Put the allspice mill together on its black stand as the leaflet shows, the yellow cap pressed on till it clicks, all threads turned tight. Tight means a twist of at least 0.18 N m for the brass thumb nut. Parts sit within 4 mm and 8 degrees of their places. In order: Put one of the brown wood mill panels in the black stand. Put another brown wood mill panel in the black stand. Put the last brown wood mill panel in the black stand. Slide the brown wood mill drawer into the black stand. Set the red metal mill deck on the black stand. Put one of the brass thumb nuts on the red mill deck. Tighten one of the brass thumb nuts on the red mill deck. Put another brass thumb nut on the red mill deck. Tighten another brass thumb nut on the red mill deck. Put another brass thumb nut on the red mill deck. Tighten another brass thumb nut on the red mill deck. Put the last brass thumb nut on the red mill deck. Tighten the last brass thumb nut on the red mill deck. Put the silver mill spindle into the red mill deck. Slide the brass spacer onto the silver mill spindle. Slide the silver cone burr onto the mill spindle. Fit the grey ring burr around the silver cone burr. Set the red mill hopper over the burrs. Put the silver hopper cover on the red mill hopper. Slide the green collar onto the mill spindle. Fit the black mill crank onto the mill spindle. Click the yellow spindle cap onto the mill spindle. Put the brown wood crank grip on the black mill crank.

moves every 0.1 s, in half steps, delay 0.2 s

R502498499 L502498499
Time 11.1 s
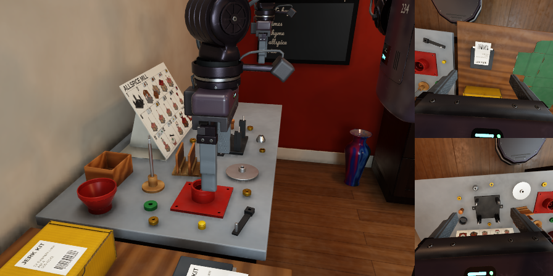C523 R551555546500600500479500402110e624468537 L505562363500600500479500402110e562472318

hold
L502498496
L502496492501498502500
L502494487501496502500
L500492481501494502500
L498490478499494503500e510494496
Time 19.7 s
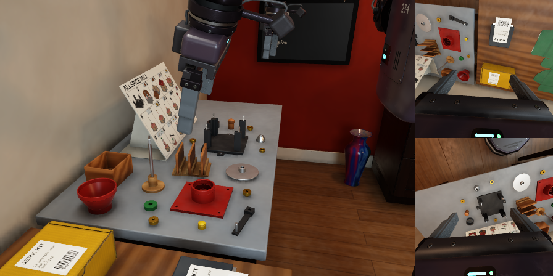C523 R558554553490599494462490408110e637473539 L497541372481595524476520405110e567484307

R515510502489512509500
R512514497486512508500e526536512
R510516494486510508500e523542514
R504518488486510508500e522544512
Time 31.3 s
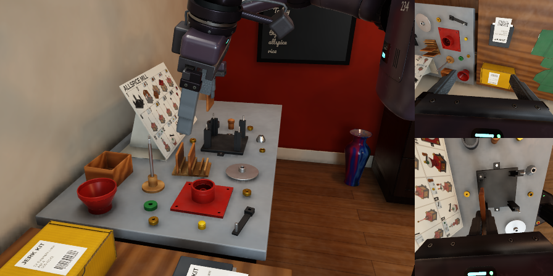C523 R505592551500600500598500478007e576499531 L497541372481595524476520405110e567483306

R504550502
R503532501
R503516498
hold
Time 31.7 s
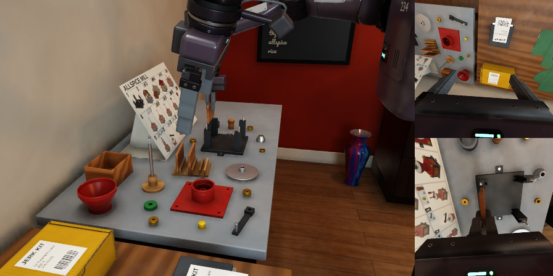C523 R505604553501600500597499477007e573508530 L497541372481595524476520405110e567483306

hold
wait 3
R505498497
hold
hold
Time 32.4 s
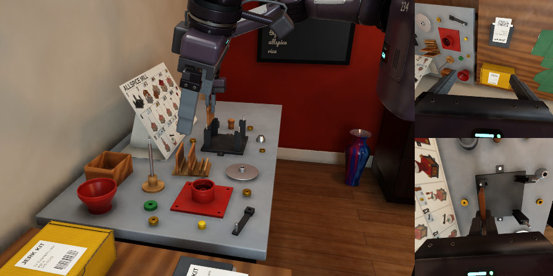C523 R505605553500600500597500477007e573509530 L497541372481595524476520405110e567483306

hold
R502500499
R500504500
R500506500498502501500
R502508499
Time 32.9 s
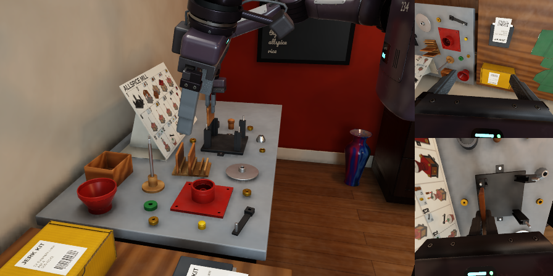C523 R505606553500600500597500477007e572510529 L497541372481595524476520405110e567483306

R503508498
R504508500
R504506500e492518491
hold
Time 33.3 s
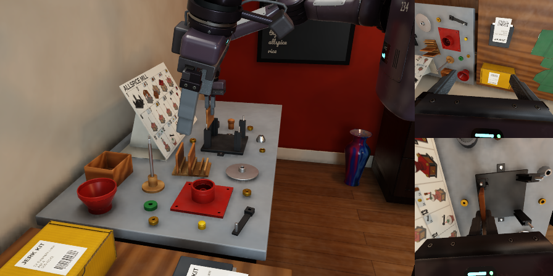C523 R505608553500600499597500477007e572511529 L497541372481595524476520405110e567483306

hold
hold
hold
R504512500
R504530500
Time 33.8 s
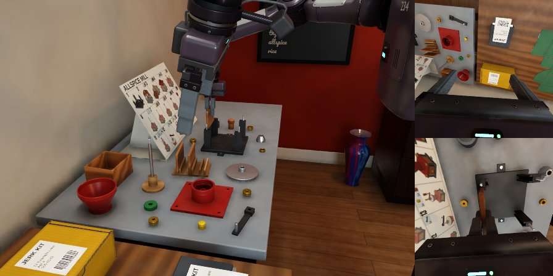C523 R505609553500600499597500477007e572513529 L497541372481595524476520405110e567483306

R504546500503498501500
R503554501
R503550501
R503538501
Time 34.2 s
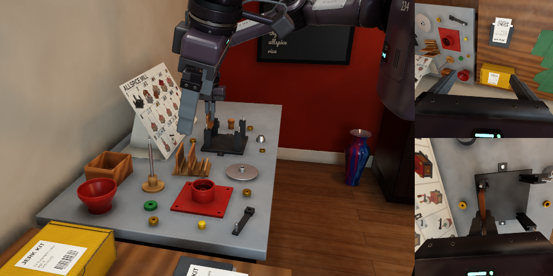C523 R505615553500600500597500477007e571516528 L497541372481595524476520405110e567483306

R503526501
R504518500501500502513
hold
hold
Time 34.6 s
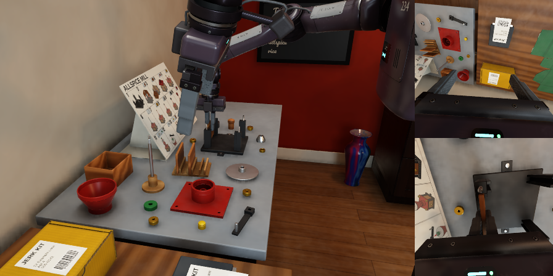C523 R505624553500600500597500477007e568523524 L497541372481595524476520405110e567483306

R503498501
R503498501502500499500
hold
hold
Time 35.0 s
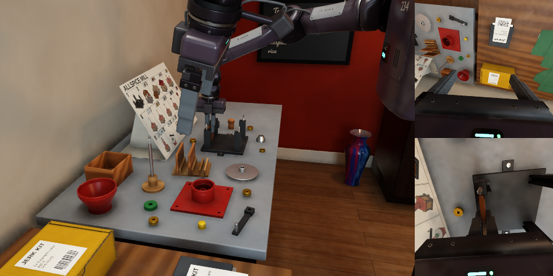C523 R505625553499600500597501477020e568524523 L497541372481595524476520405110e567483306

hold
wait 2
R506498499
R508498498
hold
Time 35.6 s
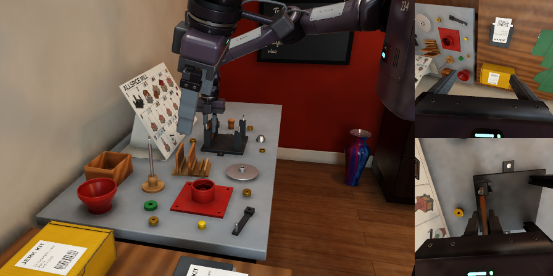C523 R505625553500600500597500477020e568524523 L497541372481595524476520405110e567483306

hold
hold
R503476498
R503452498500500500503
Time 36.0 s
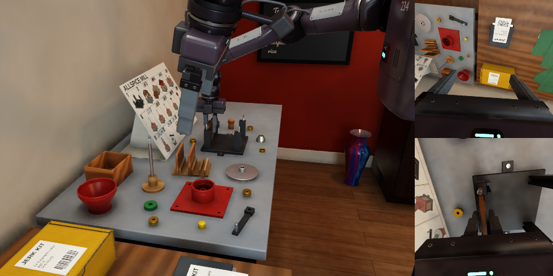C523 R505625553500600500597500477020e568524524 L497541372481595524476520405110e567483306

R506426499
R505414492
R493424462498498501500
R484448428499496498503
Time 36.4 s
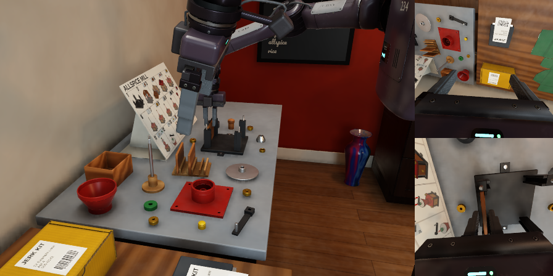C523 R505616553500600501597500477020e571517528 L497542372481595524476520405110e567483306

R474472401499494498500
R466488387500494500500
R465498383500494500500e462500458
R468504383500492500500e459500448
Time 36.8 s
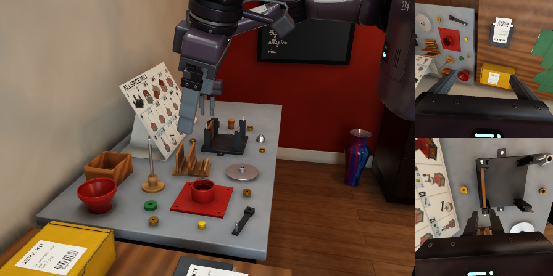C523 R500604536500600500598500481023e570510527 L497541372481595524476520405110e567483306

R471510391500492500500
R471514400498494501500
R476522416498496501500
R483528438500496500500
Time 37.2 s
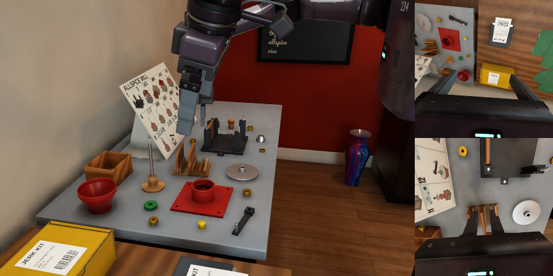C523 R492605512500600500599500486023e562511516 L497542372481595524476520405110e567483306

R491530463
R498526485
R503516498
hold
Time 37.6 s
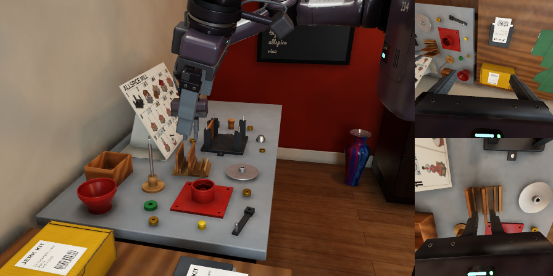C523 R488611500500600500599500488023e558514509 L497542372481595524476520405110e567483306

hold
hold
hold
hold
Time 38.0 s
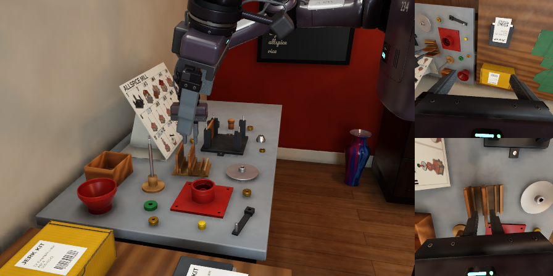C523 R488613499500600500599500488023e558516508 L497541372481595524476520405110e567483306

R502498503
R503500505
hold
hold
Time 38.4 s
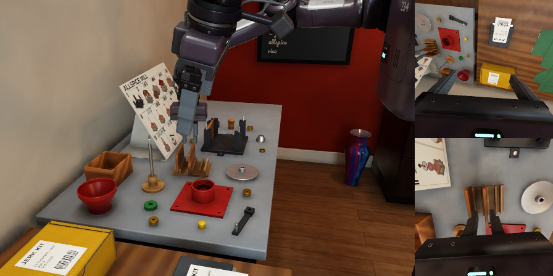C523 R488613500500600500599500488023e558516508 L497542372481595524476520405110e567483306

hold
R509516499
R511534498
R510544501
R506542501
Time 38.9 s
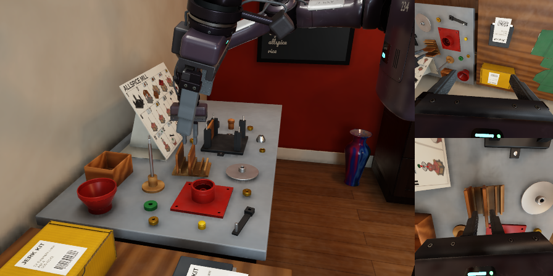C523 R488615500500600500599500488023e558517508 L497541372481595524476520405110e567483306

R506536501
R504524500
R503510501
R506502501
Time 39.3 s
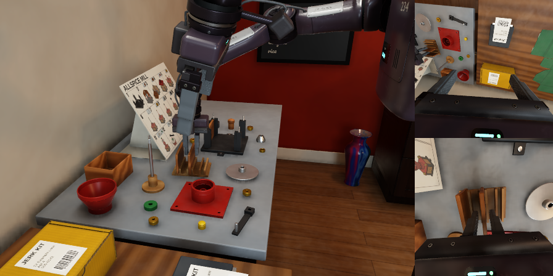C523 R489625500500600500599500488023e557523505 L497542372481595524476520405110e567483306

hold
R506498501498500501477
hold
R503498501500500500500
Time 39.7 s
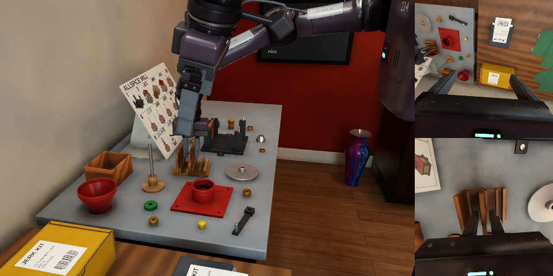C523 R489626499500600500599500488023e557524505 L497542372481595524476520405110e567483306

hold
hold
hold
hold
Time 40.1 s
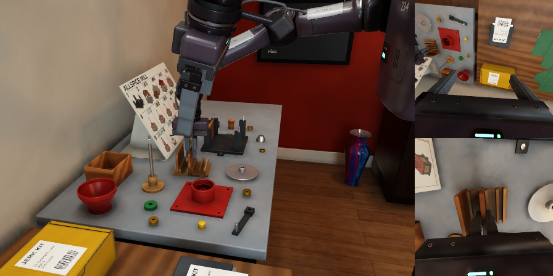C523 R489626499500600500599500488008e557524505 L497541372481595524476520405110e567483306

hold
R506478501
R506454501
R507428503500502500500
R510412508500506500500
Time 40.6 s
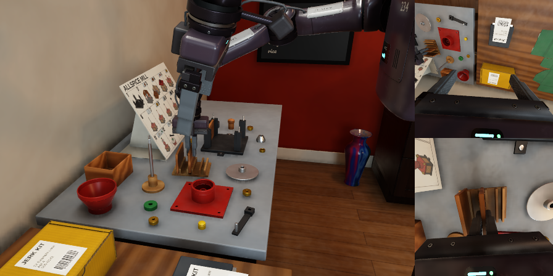C523 R489622499500600500599500488007e557523506 L497542372481595524476520405110e567483306

R521418534500524500500e519452538
R537436564499546498500
R549450587497564499500
R556460599499574498500e551478567
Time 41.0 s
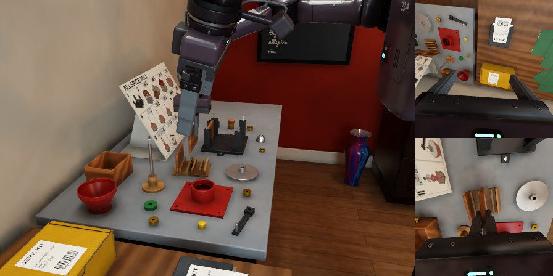C523 R493604507500600500595500470007e563510518 L497542371481595525476520405110e567483306

R560466604500576500500e555476558
R558468605500578500500e551476548 Le494496506
R558472605499580498500e550484542
R557474604500580500500e545488535
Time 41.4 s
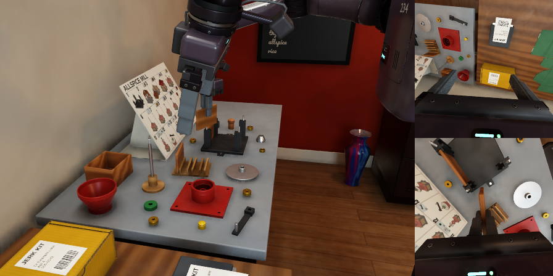C523 R505596529500600500563500423007e577505533 L497541372481595524476520405110e567484307

R559484603502578499500e545496531
R555488600500574500500e539502525
R548502585500564500500e527506516
R539516567502552499500
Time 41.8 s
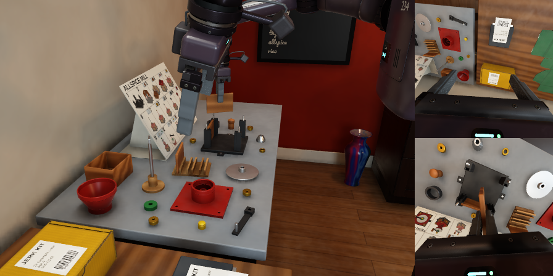C523 R516592552499600500509500400007e588504541 L497542372481595524476520405110e567483306

R528534549502536499500
R519548531500524500500
R511546514501512502500
R505534504501504502500
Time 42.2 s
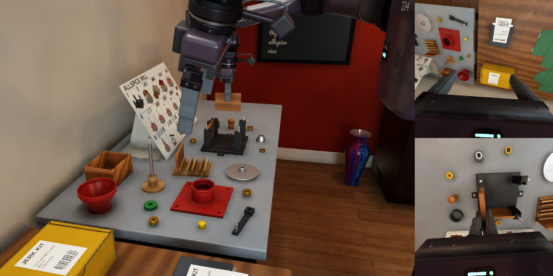C523 R523600564500600500478500402007e591508543 L497541372481595524476520405110e567483306

R502516499
hold
hold
hold
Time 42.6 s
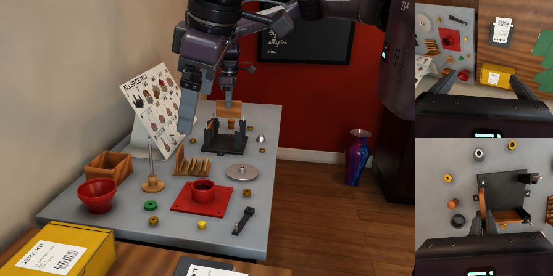C523 R523605565500600500477500403007e590510543 L497541372481595524476519405110e567483306

hold
R503498498
hold
R502502496
R501504494
R501506494500498500500
R502506496
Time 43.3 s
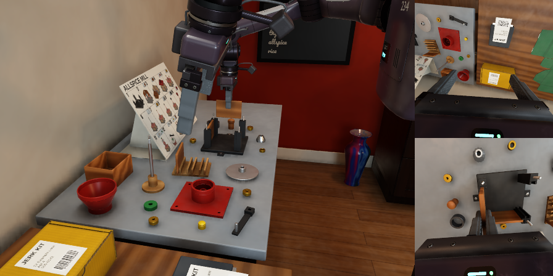C523 R523605564500600500477500403007e590510543 L497541372481595524476520405110e567483306

R503508498
R503506498
R503506498
hold
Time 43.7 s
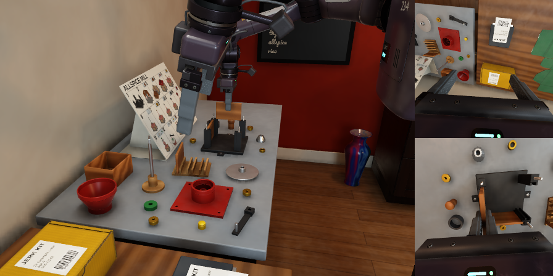C523 R523607564500600500478500403007e590511543 L497541372481595524476520405110e567483306

hold
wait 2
R501498497
R501498494
hold
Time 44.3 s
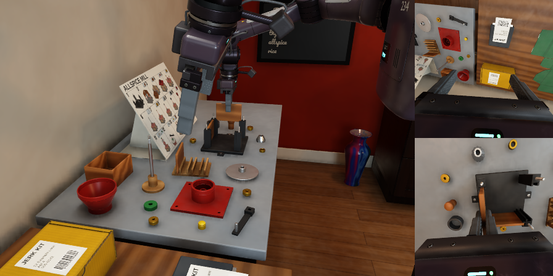C523 R523608564500600500478500403007e590511543 L497541372481595524476520405110e567483306

hold
hold
R502512496
R502528496
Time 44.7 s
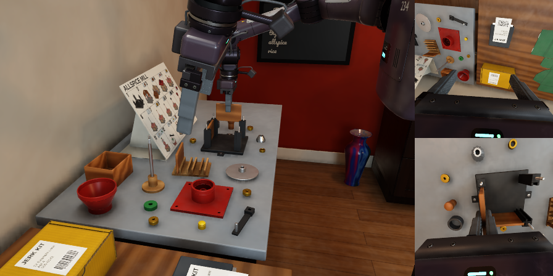C523 R523608564500600501477500403007e590511543 L497541372481595524476519405110e567483306

R501544497
R501554497
R501550497
R502538496
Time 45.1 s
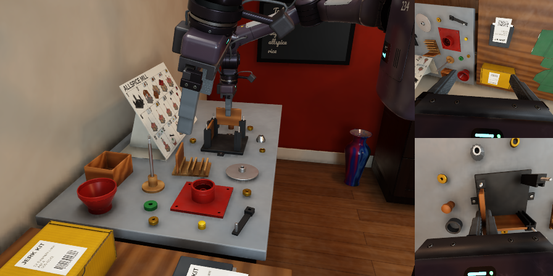C523 R523616564500600500477500403007e587516541 L497541372481595524476520405110e567483306

R502526496
R502516496500500500513
R502508496
hold
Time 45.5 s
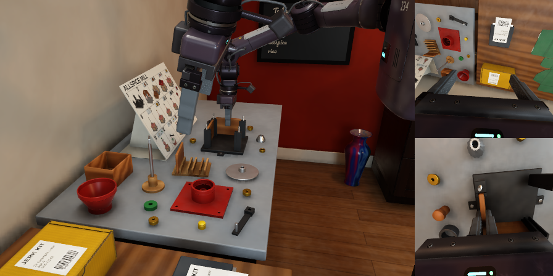C523 R523623564500600500477500403007e586519540 L497541372481595524476519405110e567483306

hold
hold
hold
hold
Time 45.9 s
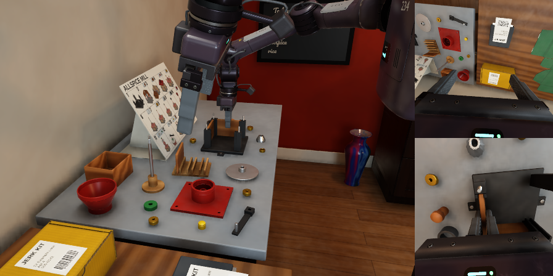C523 R523625563500600500477500403020e585520539 L497541372481595524476520405110e567483306

hold
R503496501
R503494501 L503500501498502501460
R502480499 L508510509496510500460
R503460498 L514522522492522502460
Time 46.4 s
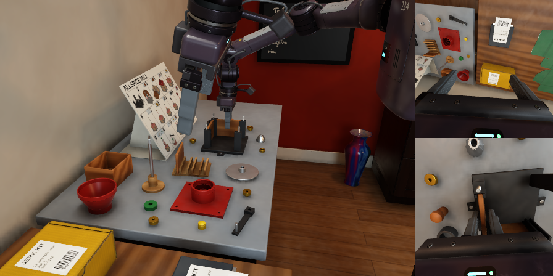C523 R523624564500600500477500403020e585520539 L497541372481595524476519405110e567483307

R502432496e508460509 L520542540486540504460
R504414495 L526558554480558505460
R503406489498500501500 L532568563479568504460
R505406481498500504500 L534572566479572501460e441486560
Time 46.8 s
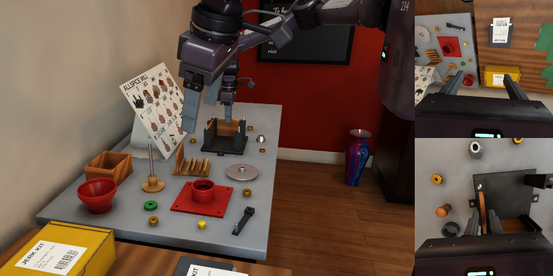C523 R523616563500600500477500403020e588515541 L500547377483596521459513409076e564481309

R505408471496500505500 L532572567479572501500e436492568
R507408463496500505500 L533572569481572500500e436492579
R510406452497500507500e534460510 L532570567485572498500e436506582
R510402440496500509500e537452507 L533568564486572497500e439516584
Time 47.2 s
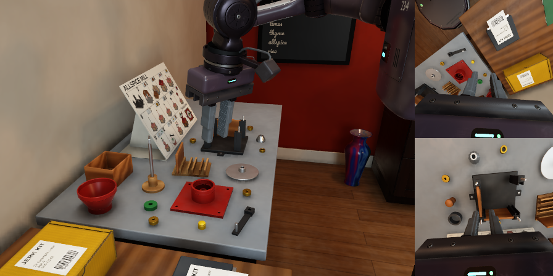C523 R523593559497600498477497403020e597504546 L507565394491599510415498448022e548477326

R511402430493500511500e535456504 L529558555488562496500
R512404424493500511500e534464502 L523548545491550496500
R512410420493500511500e532472502 L516532530495536496500
R511412415491500512500e528472499 L511520517498522497500
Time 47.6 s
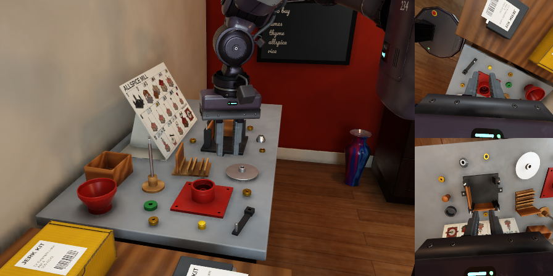C523 R525575548490599496478493403020e606497547 L512578406497600503400498491022e540479340

R511412415492498514500e528468497 L506508506499510498500
R512414417494498513500e523470495
R510424425493500511500e513478494
R509438438494500509500e509480495
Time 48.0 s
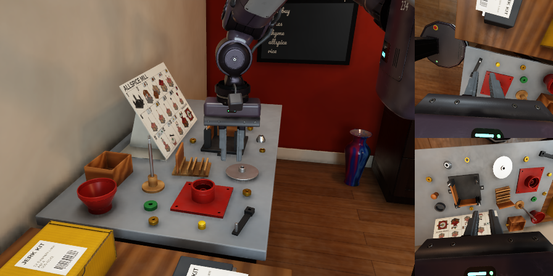C523 R527555531480598491479486403020e614491548 L515583412500600500401500511022e536480348

R506456456494500506500e505478492
R502470473498500504500
R503486486
hold
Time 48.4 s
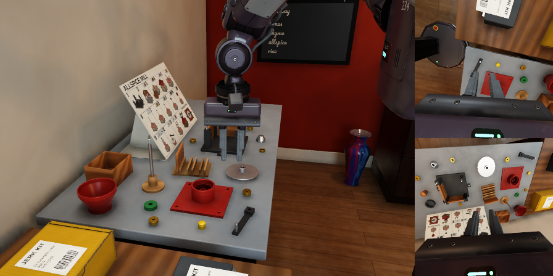C523 R529541517473595487480481404020e618486547 L515583411500600500401500511022e536480348

hold
hold
hold
hold
L501500494
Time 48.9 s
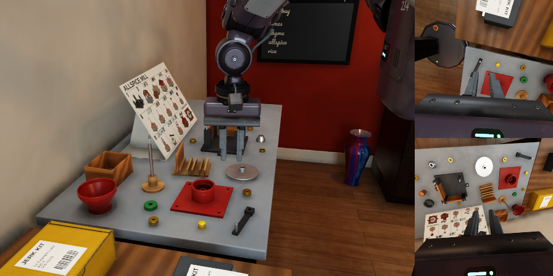C523 R529540516472595486480481404020e618486547 L515583411500600500401500511022e536480348

hold
hold
hold
L502498499 B501498500
B505492500
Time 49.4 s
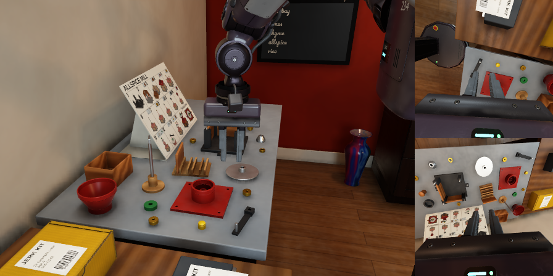C523 R529540516472595486480481404020e618486547 L515583411500600500401500511022e536480347

B511484500
B517476500
B522468500
B527461500
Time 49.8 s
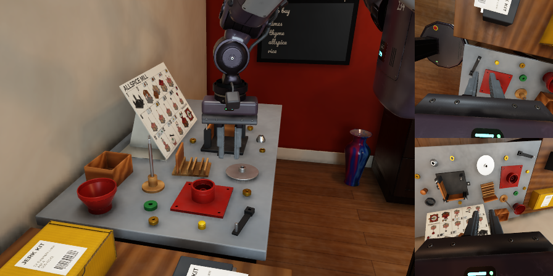C523 R526540522472595487480481404020e615486553 L512583417500600501401500511022e533480355

R502500503498500501500 B531455500
B534451500
B536448500
R503498501 B537446500
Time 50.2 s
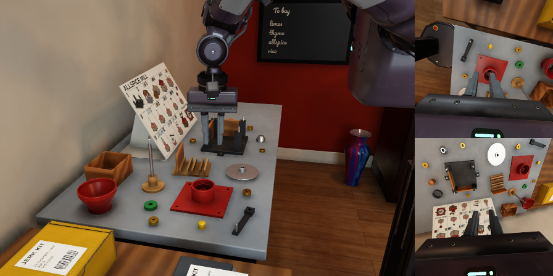C523 R518540541472595486480480404020e609486569 L504583436500600500401500511022e527480370

B537445500
B537445500
B536447500
B534451500
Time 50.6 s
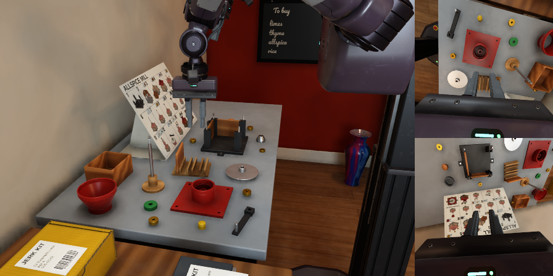C523 R506540572472595486480480404020e596486602 L492583467500600500401500511022e514480403

B531455500
B528460500
B523467500
B518474500
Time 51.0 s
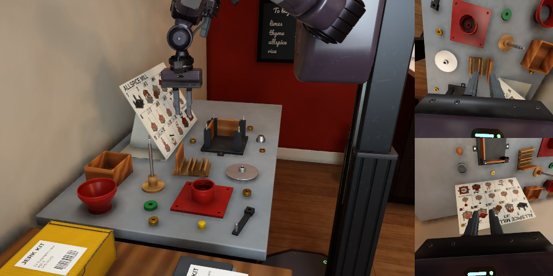C523 R497540595472595486480480404020e586486625 L483583490500600500401500511022e505480426

R505496492 B512482500
B507490500
hold
hold
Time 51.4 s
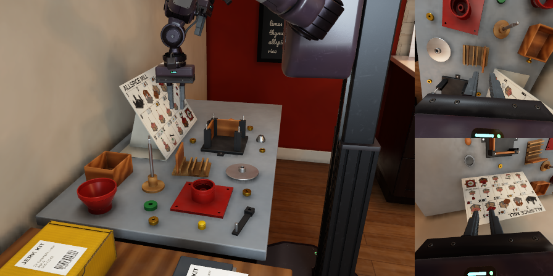C523 R493540604472595486480480404020e583486634 L479583499500600500401500511022e501480434

hold
hold
hold
hold
